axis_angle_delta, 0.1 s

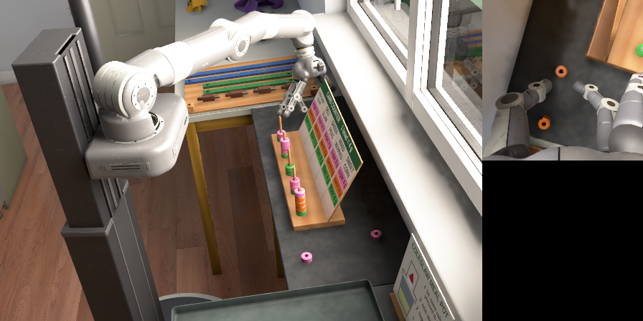R 498 558 50, 17 -37 -91, -90 -43 1, 40, tips 0 -33 176, 30 122 159, 0 31 178, -30 124 157. Camera 531 -1227 1083, -14 81 -56, 99 10 -11

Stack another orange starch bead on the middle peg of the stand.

position: 0.4 0.0 -0.3; rotation: 0.66 -0.75 0.10 0.4; gripper: 4.0; thumb: 0.0 0.0 0.0; index: 0.0 0.3 -0.3; middle: 0.0 0.0 0.0; ring: 0.0 0.0 0.0
